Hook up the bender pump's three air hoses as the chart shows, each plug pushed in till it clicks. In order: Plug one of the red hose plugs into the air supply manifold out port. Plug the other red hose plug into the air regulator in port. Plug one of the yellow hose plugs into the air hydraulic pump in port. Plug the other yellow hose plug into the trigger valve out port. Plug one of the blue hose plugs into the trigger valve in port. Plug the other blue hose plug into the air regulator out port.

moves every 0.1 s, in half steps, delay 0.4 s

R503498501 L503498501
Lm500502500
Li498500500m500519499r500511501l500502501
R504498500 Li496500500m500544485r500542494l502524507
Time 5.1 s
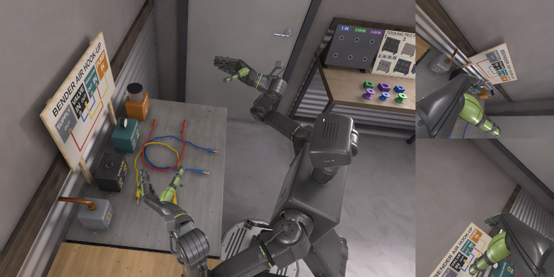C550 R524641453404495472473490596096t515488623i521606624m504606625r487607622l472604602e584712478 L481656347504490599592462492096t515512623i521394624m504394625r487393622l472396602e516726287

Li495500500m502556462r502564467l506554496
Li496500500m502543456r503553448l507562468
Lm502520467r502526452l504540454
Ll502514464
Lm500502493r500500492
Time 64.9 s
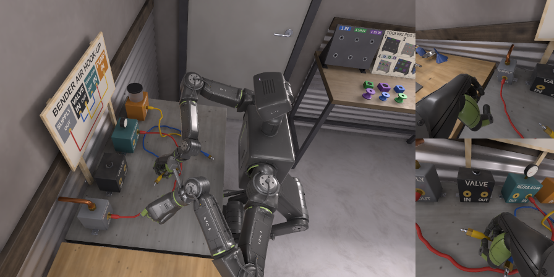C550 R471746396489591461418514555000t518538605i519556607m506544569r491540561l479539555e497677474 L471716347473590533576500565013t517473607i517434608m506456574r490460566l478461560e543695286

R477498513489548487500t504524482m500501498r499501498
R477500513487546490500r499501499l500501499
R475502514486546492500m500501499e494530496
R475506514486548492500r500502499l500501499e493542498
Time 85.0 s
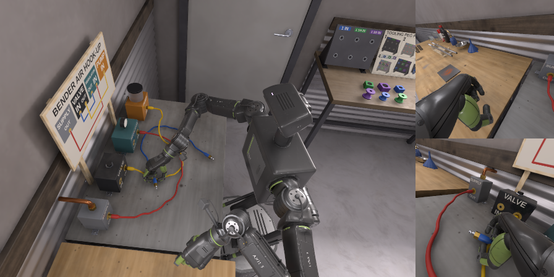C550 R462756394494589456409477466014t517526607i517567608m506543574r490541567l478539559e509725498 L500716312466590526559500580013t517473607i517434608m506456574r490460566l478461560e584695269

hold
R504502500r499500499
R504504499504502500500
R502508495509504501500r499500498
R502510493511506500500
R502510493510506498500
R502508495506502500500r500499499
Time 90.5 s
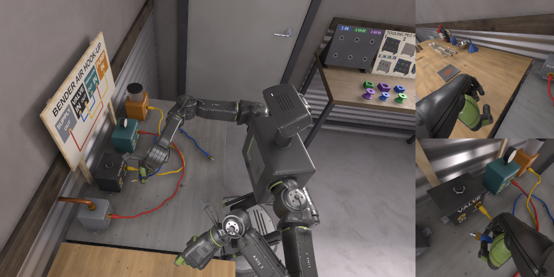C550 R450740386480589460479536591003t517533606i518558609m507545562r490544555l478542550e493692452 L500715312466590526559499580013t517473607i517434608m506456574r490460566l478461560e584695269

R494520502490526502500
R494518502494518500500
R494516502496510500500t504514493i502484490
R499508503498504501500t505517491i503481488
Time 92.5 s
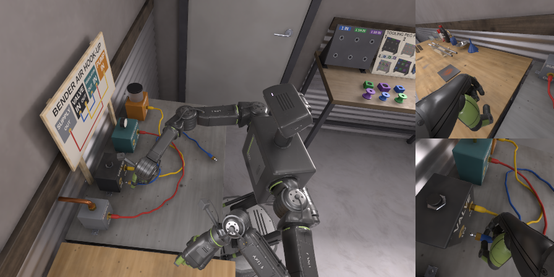C550 R442749385458586472518539590003t516534606i518558609m507545562r490544556l478542550e494697441 L500716312466590526559500580013t517473607i517434608m506456574r490460566l478461560e584695269

R497498503501500502500t505524484i506475482
Rt504522486i505477484r500500499
Rt505524484i506475482
Rt505526482i506473479
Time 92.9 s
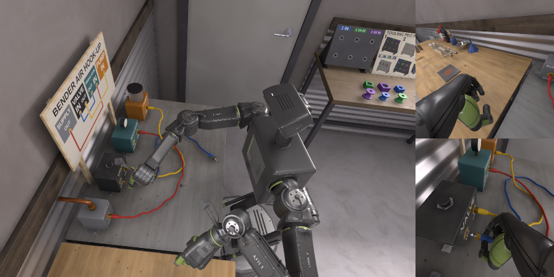C550 R439749386454587482518529594003t516534606i518558609m507545562r490544556l478542550e495696434 L500716312466590526559500580013t517473607i517434608m506456574r490460566l478461560e584695269

hold
hold
R499500503i506473479
R493500503t505523485i505476482
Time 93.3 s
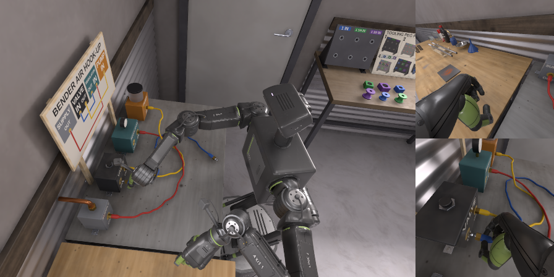C550 R438749386454587482518529594003t516534606i518558609m507545562r490544555l478542550e495696434 L500715312466590526559500580013t517473607i517434608m506456574r490460566l478461560e584695269

R488500502t504519488i504479486m500501499r499501499l500501499
R489498504t503515492i503483490
R491498505t503513493i503485491m500500499r500500499l500501500
R493496505t503515491i503482489m500499500r500499500l501500501
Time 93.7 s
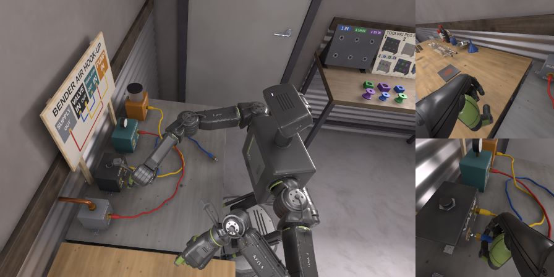C550 R438749386454587482518529594003t516534606i519558609m507545562r490544555l478542550e495696434 L500716312466590526559500580013t517473607i517434608m506456574r490460566l478461560e584695269

R493496505t504518489i504479486m500499501
Rt505521487i505477484
Rt505523486i505475482
Rt506525484i506474480
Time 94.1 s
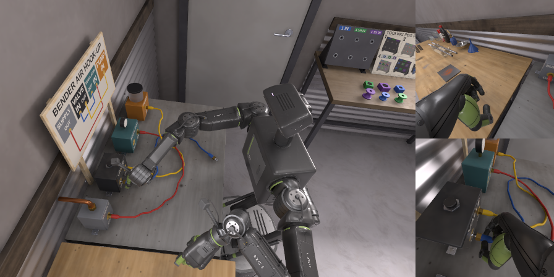C550 R436749386454587482518529594003t515534606i518558609m507546561r490544555l478543550e496697432 L500715312466590526559500580013t517473607i517434608m506456574r490460566l478461560e584695269

R495498504500500500500t506526483i506473479
R494496502498500494500
R493494505498498490500
R493492505499498492500
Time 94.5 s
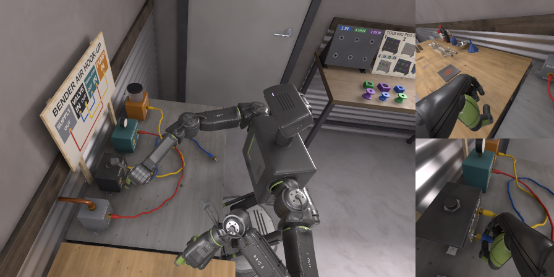C550 R435749386454587482518529594003t515534606i518558609m507545562r490543555l478542550e496697432 L500715312466590526559500580013t517473607i517434608m506456574r490460566l478461560e583695269

R493494503500500494500
hold
hold
R493498505
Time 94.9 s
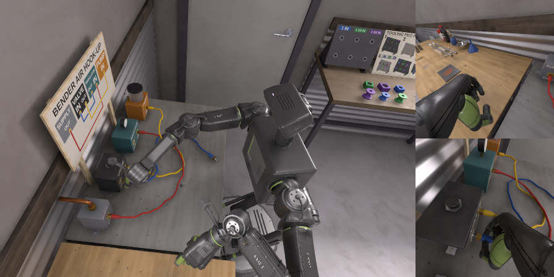C550 R435749386458589482519528594002t514534606i518558609m507545562r490543555l478542550e496696431 L500715312466590526559500580013t517473607i517434608m506456574r490460566l478461560e583695269

R491498505
hold
hold
hold
hold
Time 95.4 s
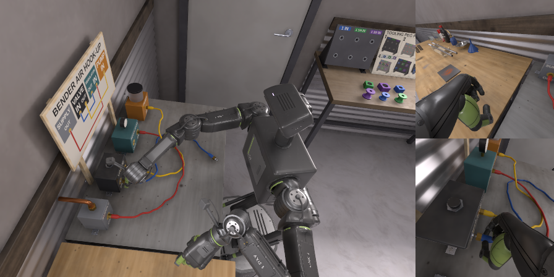C550 R435748386460590482520528594002t514534606i518558609m507545562r490543555l478542550e497696429 L500715312466590526559500580013t517473607i517434608m506456574r490460566l478461560e583695269

R499496503t504514492i503484491
R501498502t500501500i500499500
R503498503t500498500i500502500
Rt499495501i499503500
Rt500492501i499507499m500499503r500499502l500499502
